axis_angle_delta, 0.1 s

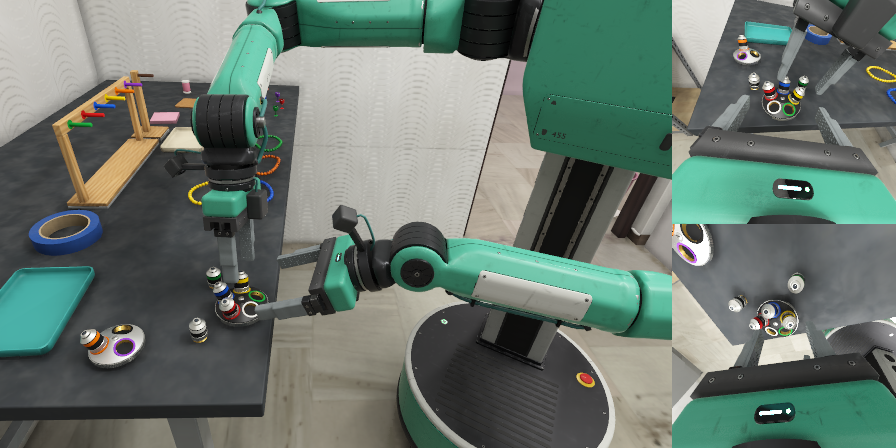R 569 -439 69, 18 14 -97, -91 -36 -22, 63. L 571 -368 62, 32 -85 -41, -93 -36 0, 98. Camera 924 -87 471, -73 -39 -56, -50 87 4

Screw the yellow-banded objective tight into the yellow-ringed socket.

right position: 0.5 0.4 0.1; rotation: -0.22 -0.05 0.97 25.8; gripper: 6.7
left position: -0.7 1.7 1.4; rotation: -0.35 0.50 -0.79 0.2
